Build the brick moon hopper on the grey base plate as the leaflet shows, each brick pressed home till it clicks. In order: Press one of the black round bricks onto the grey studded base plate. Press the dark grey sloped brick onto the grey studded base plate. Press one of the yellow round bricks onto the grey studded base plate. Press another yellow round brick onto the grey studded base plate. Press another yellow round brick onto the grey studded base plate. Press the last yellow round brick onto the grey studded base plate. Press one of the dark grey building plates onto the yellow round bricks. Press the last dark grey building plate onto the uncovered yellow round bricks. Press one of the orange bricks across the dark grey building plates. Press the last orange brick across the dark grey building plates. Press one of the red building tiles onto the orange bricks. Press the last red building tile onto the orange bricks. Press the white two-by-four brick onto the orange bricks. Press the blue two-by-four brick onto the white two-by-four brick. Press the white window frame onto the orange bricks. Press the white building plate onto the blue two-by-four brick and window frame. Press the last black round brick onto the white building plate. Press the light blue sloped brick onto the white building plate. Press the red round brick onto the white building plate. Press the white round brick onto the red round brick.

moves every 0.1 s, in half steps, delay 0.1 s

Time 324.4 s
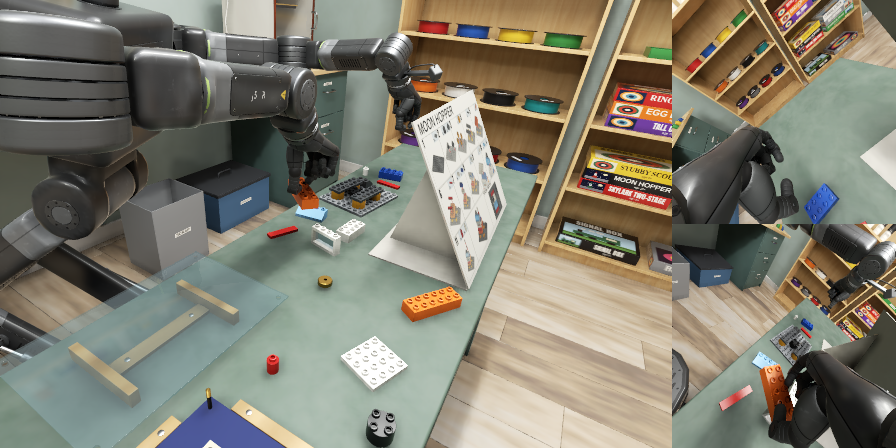C529 R493577419499600500537501593016t517525607i518567608m506545565r490542558l478541552e447519323 L553571512500600500443500418014t517473606i517433608m506457575r490460566l478461559e471531534

R573500625500466498500e609516642
R576500623503464496500e593528647
R576500623503464496500e579534658
R574500621502466498500e564536670
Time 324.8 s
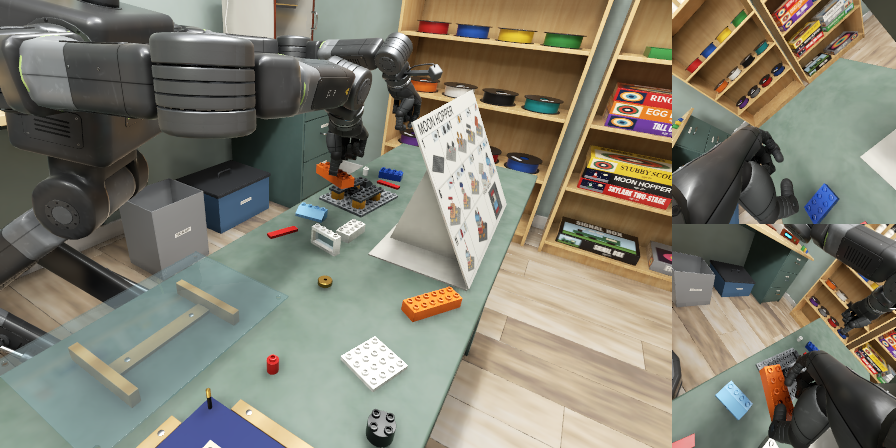C529 R508577445500600500513500599016t517525607i518567608m506545565r490542558l478541552e467521347 L553571512500600500443500418014t517473606i517433608m506457575r490460566l478461559e471531534

R567500613502470498500e547534674
R552510590502474498500
R536522564500482498500
R520544534500490498500
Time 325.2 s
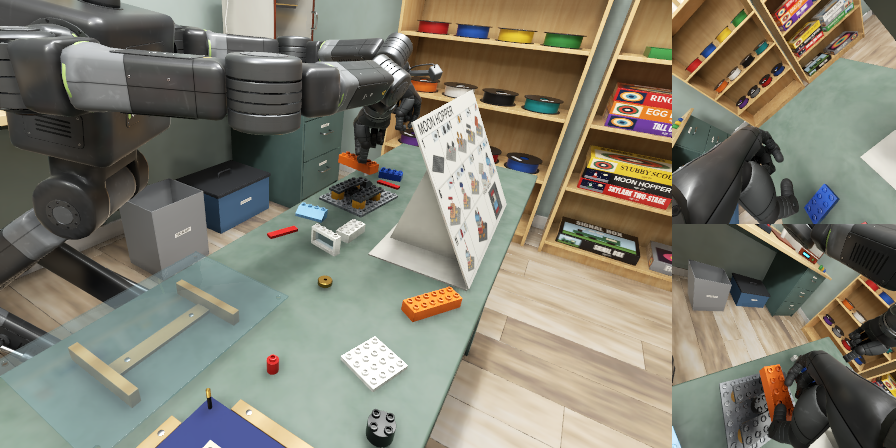C529 R521579466499600500492500600016t517525607i518567608m506545565r490542558l478541552e477527376 L553571512500600500443500418014t517473606i517433608m506457574r490460566l478461559e471531534

R507560514
R500554498
R499534496500500498500
R496516497
